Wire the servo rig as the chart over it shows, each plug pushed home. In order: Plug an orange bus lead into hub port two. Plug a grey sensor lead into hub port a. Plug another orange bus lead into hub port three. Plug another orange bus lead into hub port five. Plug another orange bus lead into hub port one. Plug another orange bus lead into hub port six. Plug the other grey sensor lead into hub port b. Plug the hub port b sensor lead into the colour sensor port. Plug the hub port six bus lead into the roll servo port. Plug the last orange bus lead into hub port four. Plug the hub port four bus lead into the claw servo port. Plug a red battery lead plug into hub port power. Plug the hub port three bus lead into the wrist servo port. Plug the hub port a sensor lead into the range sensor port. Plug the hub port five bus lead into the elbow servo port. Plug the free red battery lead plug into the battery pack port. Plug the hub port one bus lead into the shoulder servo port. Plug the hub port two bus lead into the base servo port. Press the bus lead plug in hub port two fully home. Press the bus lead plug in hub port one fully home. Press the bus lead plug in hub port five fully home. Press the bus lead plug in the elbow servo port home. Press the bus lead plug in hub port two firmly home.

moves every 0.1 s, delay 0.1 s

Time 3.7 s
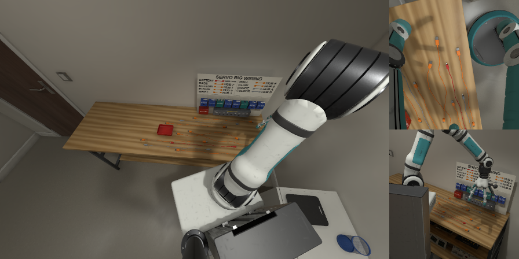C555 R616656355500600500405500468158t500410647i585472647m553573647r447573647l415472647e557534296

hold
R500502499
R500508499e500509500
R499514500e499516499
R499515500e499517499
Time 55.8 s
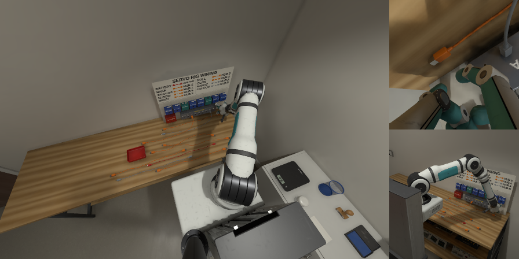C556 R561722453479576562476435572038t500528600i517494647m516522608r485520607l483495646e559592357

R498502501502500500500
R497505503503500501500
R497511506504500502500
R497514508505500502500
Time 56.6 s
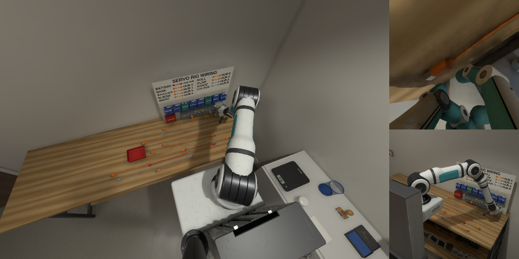C556 R559730458477570568477428566038t500528600i517494647m516522608r485520607l483495646e559602359

R501505497
R501502495499500500500
R503500492498500499500l500499500
R504499489498500499500l500498501
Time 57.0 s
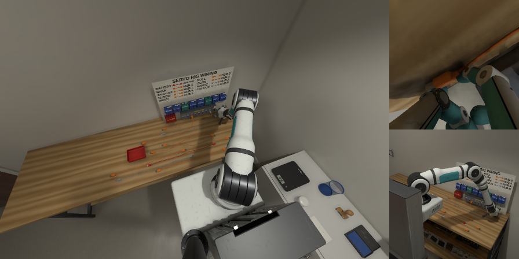C556 R559733457476569568478428565038t500528600i517494647m516522608r485520607l483496646e559605360

R504499485498500499500
R505500482
R506499482499500500500l500500499
R506499482l500500499
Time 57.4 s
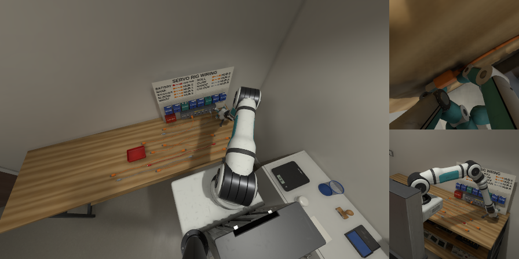C556 R561734452477571566477430567038t500528600i517494647m516522608r485520607l483494647e561602359

R506499482
R505499482
R505499483
R504498485
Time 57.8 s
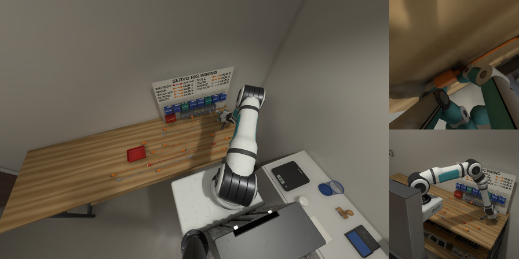C556 R563734444477572566477430568038t500528600i517494647m516522608r485520607l483494646e563598357

R503496491499500499500l500500501
R501493497498500499500
R498489502498503499500
R496486504497508499500
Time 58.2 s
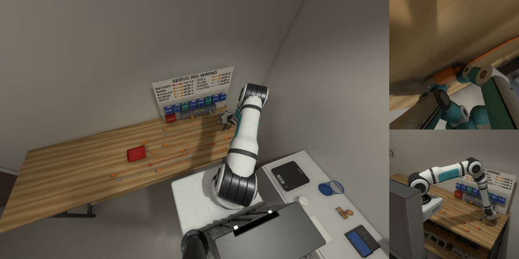C556 R565732441478573565476431569038t500528600i517494647m516522608r485520607l483494647e564596356

R496486504497514499500
R497488503498519500500
R497492500499520500500
R498495497500519500500
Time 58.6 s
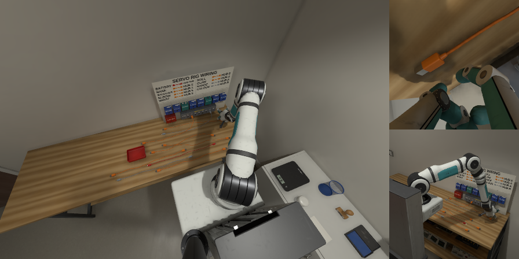C556 R564727443491575565490434574038t500528600i517494647m516522608r485520607l483494647e558589356

R499497496500519500500
R500497497500520499500
R499497497500520499500
R499497497500520500500
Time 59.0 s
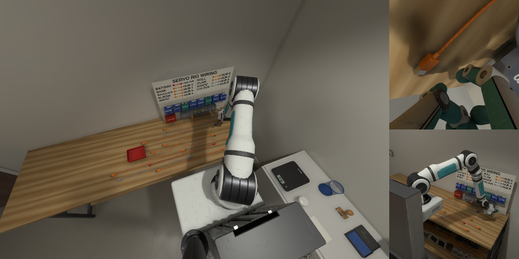C556 R564726442509575565511434575038t500528600i517494647m516522608r485520607l483494647e551587357

R500497497500520500500
R500497497500520500500
R499497497500520500500
R500497496500521500500
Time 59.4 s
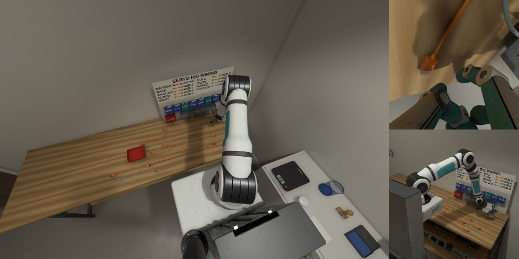C556 R564725441527575560532434568038t500528600i517494647m516522608r485520607l483494647e544587358

R500497496500522500500
R500497497500523500500
R500497497500524499500
R500496497500527500500
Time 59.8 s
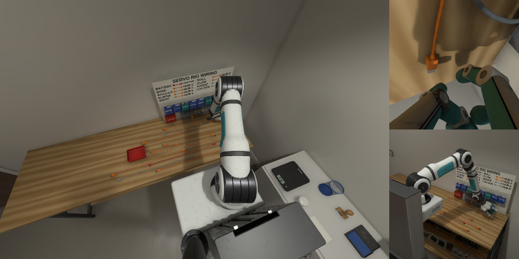C556 R564724440544575549551434555038t500528600i517494647m516522608r485520607l483494647e537588359

R500496497500529500500
R500496496500531500500
R500496496500531500500
R500497497499529500500
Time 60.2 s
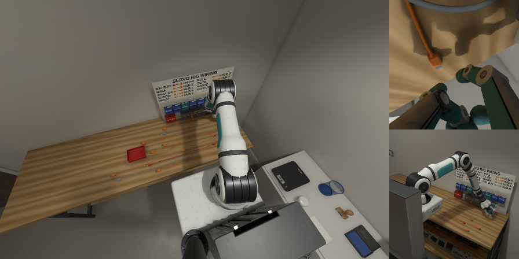C556 R565723438560575527569434530038t500528600i517494647m516522608r485520607l483494647e531594360

R501497497499525500500
R501498498500518500500
R501498498501511500500
R501498499500506500500
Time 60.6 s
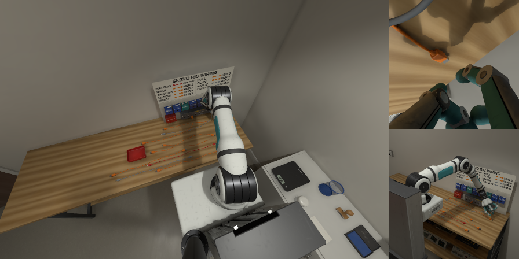C556 R565722437566575503575434504038t500528600i517494647m516522608r485520607l483494647e530603362

hold
hold
R500499499
R500500499
R500502498501498500500
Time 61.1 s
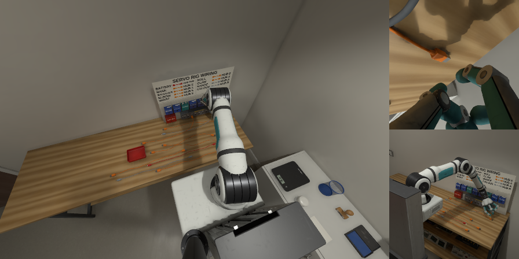C556 R565722437566575500575434500038t500528600i517494647m516522608r485520607l483494647e530605362

R500506498500497500500
R500510498500495500500
R500514498500495500500
R499516498500495500500
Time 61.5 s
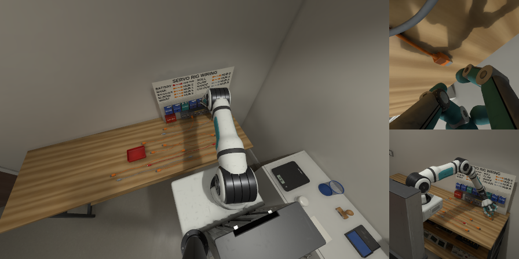C556 R565724436566575502575434503038t500528600i517494647m516522608r485520607l483494647e530605362

R499516498500496500500
R500514498
R501510499
R501507499
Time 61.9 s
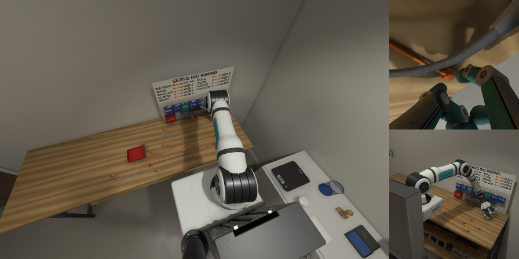C556 R565731436566575506575434507038t500528600i517494647m516522608r485520607l483494647e530609363

R500504499
hold
hold
Rl499499499
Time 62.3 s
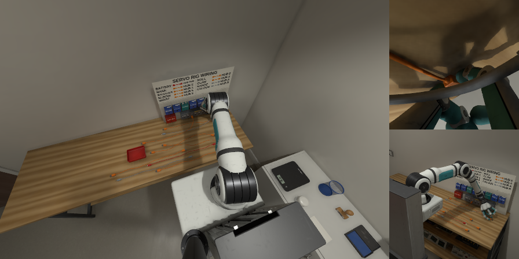C556 R565734436566575506575434507038t500528600i517495647m516522608r485520607l483495647e530611363

Ri501500500
Rl506501500
Ri494502500l508503497
R501499499i492502498l508503498
Ri491502497l510503495
Ri489502494l510503495
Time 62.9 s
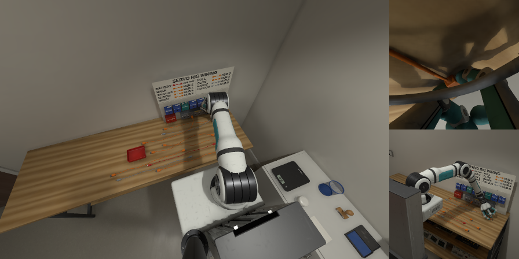C556 R565734436566575506575434507038t500528600i515496647m516522608r485520607l487496645e530611363

hold
Ri489501495l509501495
Rl510500495
hold
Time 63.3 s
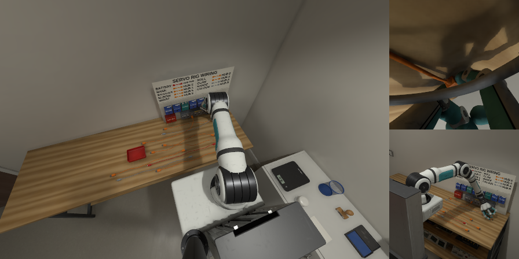C556 R565734436566575506575434507038t500528600i514497647m516522608r485520607l488498645e530611363

hold
R500496499
R500491499
R500483499501499500500
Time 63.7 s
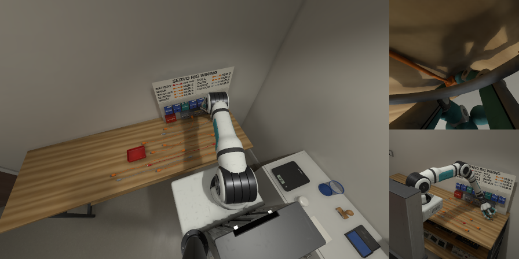C556 R565733436566575506575434507038t500528600i514497647m516522608r485520607l488498645e530611363

R498476498500497500500
R492473497500492501500
R486475496500487500500
R480482494500480500500
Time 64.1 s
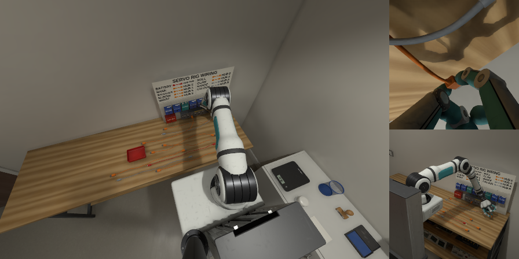C556 R563725436565576510575435511038t500528600i514497647m516522608r485520607l488498645e529601362

R474490493500474500500
R470495492500470500500
R468497491500468500500
R468498491500468500500
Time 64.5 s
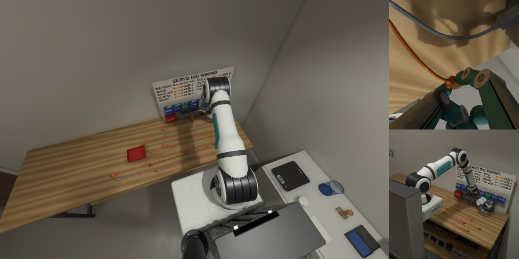C556 R553720434557575532566434537038t500528600i514497647m516522608r485520607l488498645e525587358

R470499492500469500500
R471499493500470500500
R472499493500471500500
R473498494500472501500
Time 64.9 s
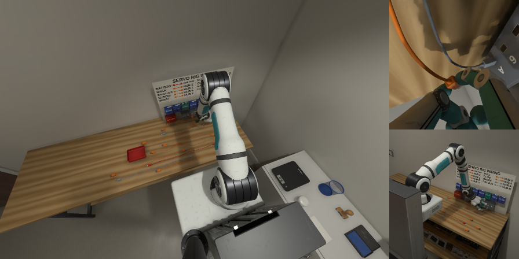C556 R540719432540575552545434560038t500528600i514496647m516522608r485520607l488498645e523580354

R474499494500472501500
R474498495500471501500
R474499495500471500500
R474499496501471500500
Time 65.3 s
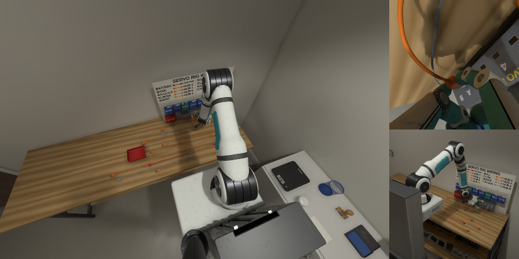C556 R527719430516576564517434573038t500528600i514496647m516522608r485520607l488498645e524576353

R474501499501473501500
R476504502500475501500
R480509507500481501500
R485513512501487501500
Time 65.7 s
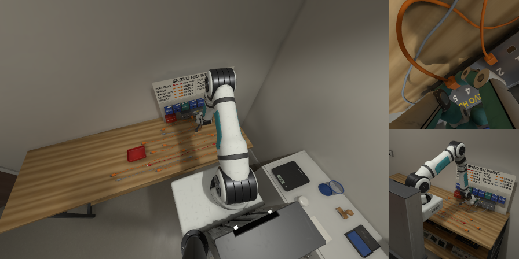C556 R514720428487576564484435574038t500528600i514496647m516522608r485520607l488498645e527577353

R490514514
R494512513500498500500
R497508509500499500500
R499504505
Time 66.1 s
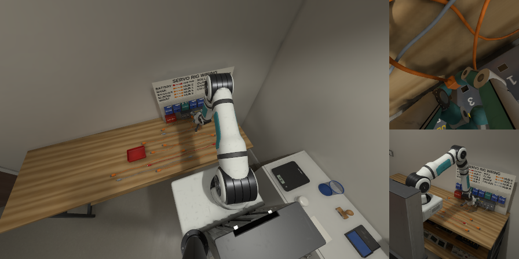C556 R508726434479576562476435571038t500528600i514496647m516522608r485520607l488498645e527584357

R500501502
hold
hold
hold
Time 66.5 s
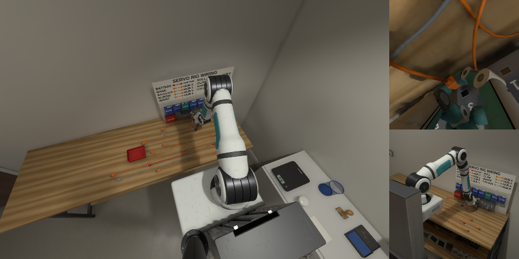C556 R508728435478576562475434571038t500528600i514496647m516522608r485520607l488498645e526586357

hold
hold
R501499500
hold
R501499500
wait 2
R501498500
R501496500500500501500
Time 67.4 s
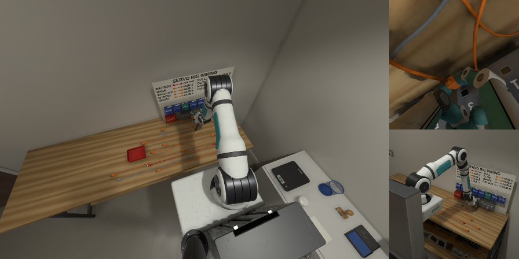C556 R508727435478575562475434571038t500528600i514496647m516522608r485520607l488498645e527586357

R501495501
R501494501500499502500
R501493502
R501494503500499502500
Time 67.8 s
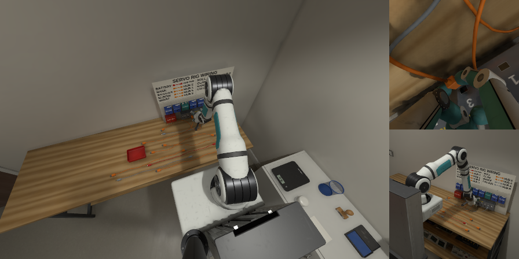C556 R508726436477575562476434571038t500528600i514496647m516522608r485520607l488498645e527585357

R499496504
R499498504
R499499504
R499499503501500501500
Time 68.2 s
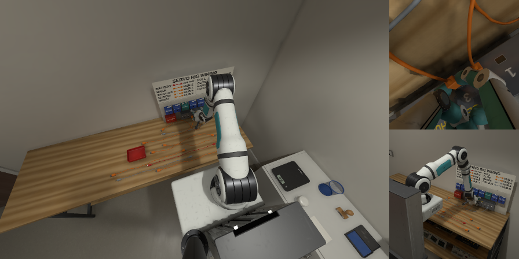C556 R508724438475575562476434571038t500528600i514496647m516522608r485520607l488498645e528585357

R499499502
R499499502
hold
hold
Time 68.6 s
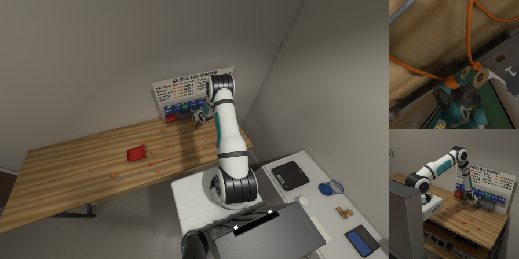C556 R507724439474574562477433571038t500528600i514495647m516522608r485520607l488497646e528585358

R499498503501500500500
R498498505502500501500
R498498506503500501500
R498497506503500501500
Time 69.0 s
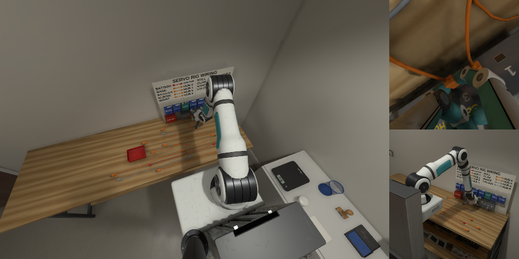C555 R507724440474573563477432570038t500528600i514495647m516522608r485520607l488496646e528586358

R499498502
Ri491502495l509501495
hold
Ri490502495
hold
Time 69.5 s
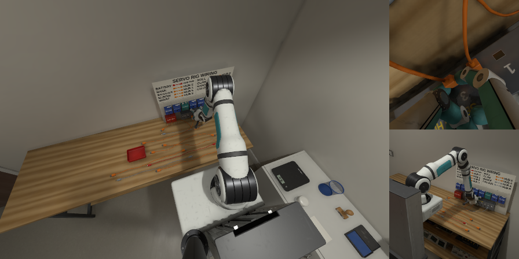C556 R507724441474572564478431569038t500528600i514495647m516522608r485520607l488496646e528586358

hold
hold
R500499500
hold
R500499499
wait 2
Ri505498500l494498500
Ri506498500
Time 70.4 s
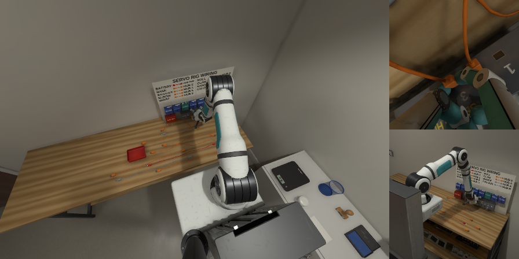C556 R507724441474572564478431569038t500528600i514495647m516522608r485520607l488496646e528586358

Rl494498500
Ri507498501l494498500
Ri509498503l498499500
Ri511497504
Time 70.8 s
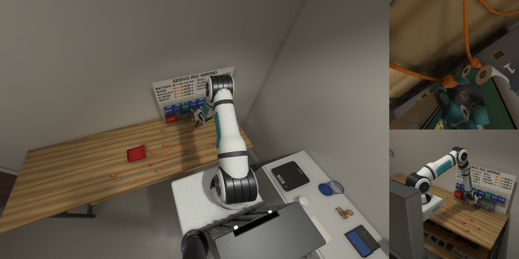C556 R507724441474572564478431568038t500528600i516494645m516522608r485520607l482494645e528586358

Ri510498504l502500500
Ri508499504
Ri506500503l501501500
Ri504500503
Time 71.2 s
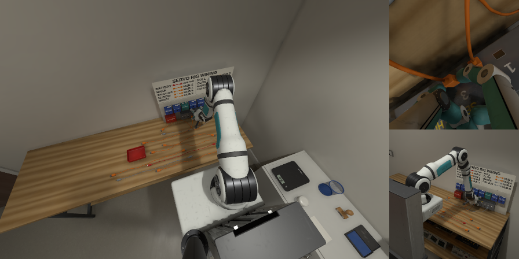C556 R507724441474572564478431568038t500528600i518494646m516522608r485520607l482494646e528586358

hold
Ri503500502
Ri504500502
R501500497500500499500i505500502
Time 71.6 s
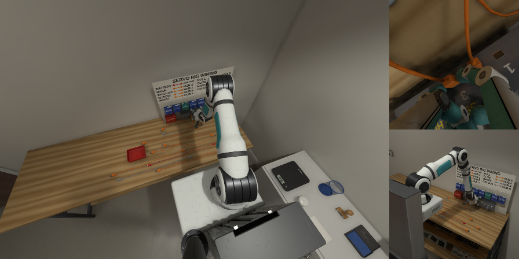C556 R507724441473572564478431568038t500528600i517494647m516522608r485520607l482494645e528586358

R501501494499501498500i506500502
R502502491499501498500i506499502
R503501490498501498500i506497501
R503501490498501497500i503498500
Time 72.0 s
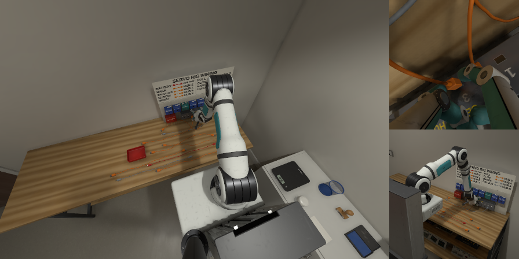C556 R507725438476573563476432569038t500528600i521494649m516522608r485520607l482494645e528585357

R502501492i498499498
R502500495499501499500i497500498l501500501
hold
R501499499
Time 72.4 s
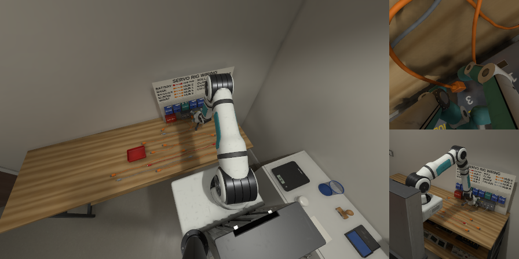C556 R508725435478575562476434571038t500528600i520493647m516522608r485520607l482494646e527584357

Ri499501500
Ri494502500l506502500
hold
Ri494502500l506502500
Ri494502500l506502499
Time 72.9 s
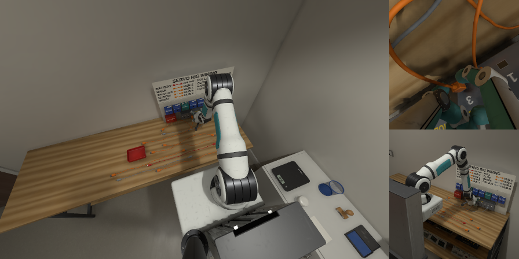C556 R508725435478575562476434571038t500528600i516495647m516522608r485520607l487496647e527584357

Ri494502499l505502499
Ri494502499l504501500
hold
Ri496501499
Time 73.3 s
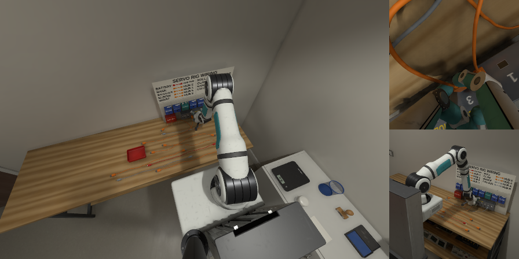C556 R508725435478575562476434571038t500528600i510497647m516522608r485520607l491497647e527584357

Ri495502499l503501499
Ri493503498l504501498
Ri492503497l506501497
Ri492504495l507501496
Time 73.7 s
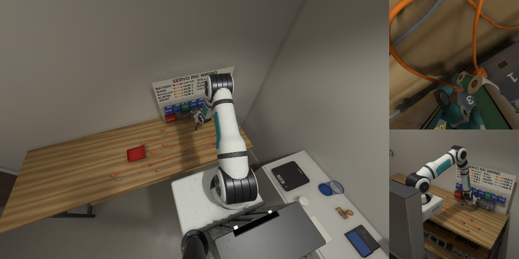C556 R508725435478575562476434571038t500528600i508497648m516522608r485520607l491498648e527584357

Ri494503496l509501495
hold
R500499501
R499499503
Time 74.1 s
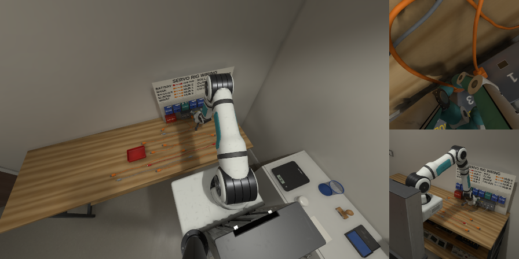C556 R508725435478575562476434571038t500528600i508498648m516522608r485520607l491498647e527584357

R499499505
R498498507
R497498509
R496498510
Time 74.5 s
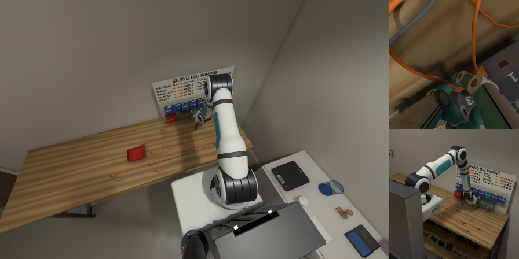C555 R508725437479576562476435572038t500528600i508495648m516522608r485520607l492495647e527585357

R497498510501500500500i499505498l501504499
R497498509i500507498l502507498
R497498510i500510497l503510497
Ri497511496l504511496
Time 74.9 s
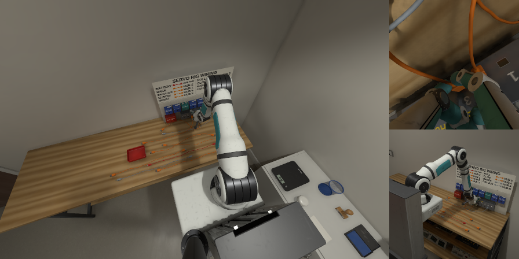C555 R507725439479576561475435572038t500528600i509494647m516522608r485520607l492494647e526585358

R497497509i495512495l505512496
Ri494512495l506512496
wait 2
R497497508
R497497506
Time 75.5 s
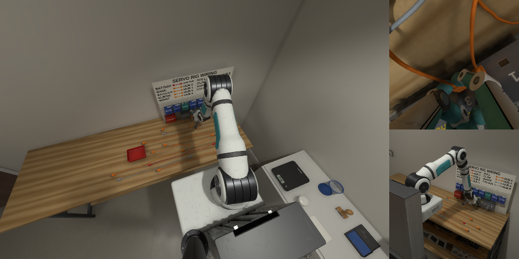C555 R507725439479577561475436572038t500528600i510495647m516522608r485520607l493495647e526585358

R498497503
R499498501
R500498500
R500497500
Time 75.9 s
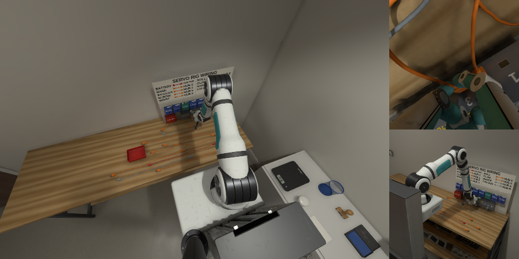C555 R507726438479576561475435572038t500528600i510498647m516522608r485520607l492498647e526585357

Ri496497500l500497500
R499497501i493494500l500494499
Ri491493499l499492500
Ri491496497l501495499
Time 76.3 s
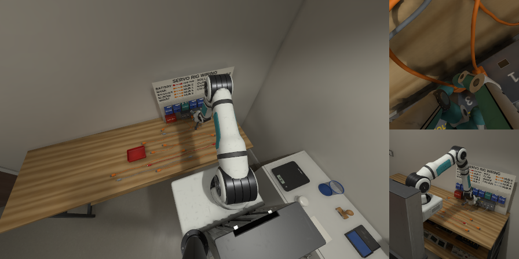C556 R508725437479576562476434571038t500528600i509496648m516522608r485520607l491496647e526585357

Ri492500495l504499498
Ri505495501l495496500
hold
Ri505496501l495497500
